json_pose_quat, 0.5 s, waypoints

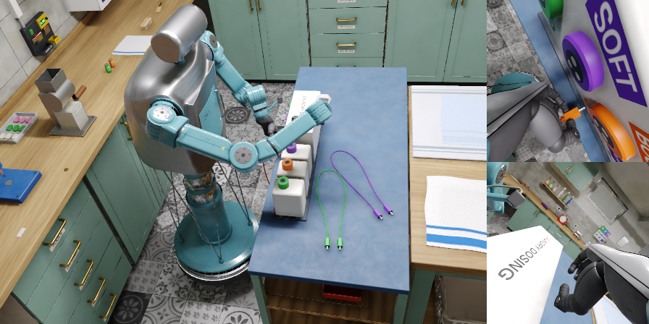R 562 42 1038, 2 35 -94, 5 94 35, 13, tips 17 27 106, 17 67 108, 6 43 74. L 386 -34 923, 37 -84 -39, 0 -42 91, 4, tips 18 -32 107, 19 -59 107, 6 -45 62. Base. Camera 750 -1301 2158, -27 67 -69, 96 23 -15
{"right": {"position": [0.562, 0.042, 1.038], "rotation": [0.008, 0.028, 0.984, 0.177], "gripper": 0.013, "thumb": [0.017, 0.027, 0.106], "index": [0.017, 0.067, 0.108], "middle": [0.006, 0.043, 0.074]}, "left": {"position": [0.386, -0.034, 0.923], "rotation": [0.529, 0.827, 0.101, 0.160], "gripper": 0.004, "thumb": [0.018, -0.032, 0.107], "index": [0.019, -0.059, 0.107], "middle": [0.006, -0.045, 0.062]}, "base": [0.000, 0.000, 0.000]}

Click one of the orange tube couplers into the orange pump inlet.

{"right": {"position": [0.549, 0.045, 1.011], "rotation": [0.004, 0.002, 0.985, 0.174], "index": [0.017, 0.067, 0.107], "middle": [0.006, 0.043, 0.075]}, "left": {"position": [0.396, -0.034, 0.923], "rotation": [0.530, 0.828, 0.098, 0.158], "gripper": 0.000, "thumb": [0.019, -0.041, 0.103], "index": [0.020, -0.048, 0.102]}}
